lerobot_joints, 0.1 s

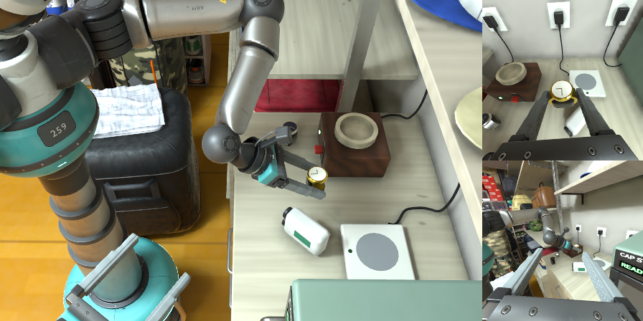R joints 41 33 -14 89 -56 87 -47, 413 -66 330, -13 99 -7, 97 11 -19, 80. L joints 99 52 -124 124 -147 96 128, 444 306 157, 57 58 -58, 72 -69 1, 55. Torso joints 303. Camera 684 -202 912, -40 47 -79, 76 65 0
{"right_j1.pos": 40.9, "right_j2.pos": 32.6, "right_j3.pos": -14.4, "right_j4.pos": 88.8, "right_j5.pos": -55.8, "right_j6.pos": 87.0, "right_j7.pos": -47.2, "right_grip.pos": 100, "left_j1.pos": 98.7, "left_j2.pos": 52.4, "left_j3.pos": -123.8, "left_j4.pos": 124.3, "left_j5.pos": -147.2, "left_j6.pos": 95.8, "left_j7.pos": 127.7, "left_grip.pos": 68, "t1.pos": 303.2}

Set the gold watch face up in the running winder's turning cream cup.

{"right_j1.pos": 40.9, "right_j2.pos": 32.6, "right_j3.pos": -14.4, "right_j4.pos": 88.8, "right_j5.pos": -55.8, "right_j6.pos": 87.0, "right_j7.pos": -47.2, "right_grip.pos": 100, "left_j1.pos": 100.9, "left_j2.pos": 61.6, "left_j3.pos": -124.7, "left_j4.pos": 124.3, "left_j5.pos": -149.3, "left_j6.pos": 93.0, "left_j7.pos": 122.6, "left_grip.pos": 59, "t1.pos": 303.1}
